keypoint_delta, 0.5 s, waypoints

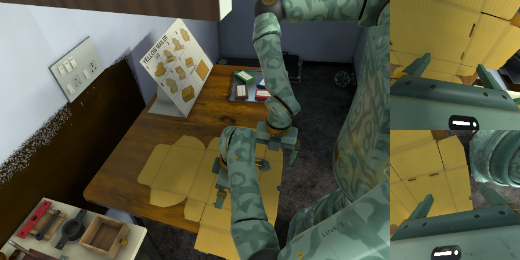R 160 655 522, -5 100 2, 95 6 -32, 110. L 2 661 423, -20 98 6, -32 -1 -95, 110. Base. Camera 730, -9 70 71, 99 13 0

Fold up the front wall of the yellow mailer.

R492557503506503499507496498 L500551498 B500500500
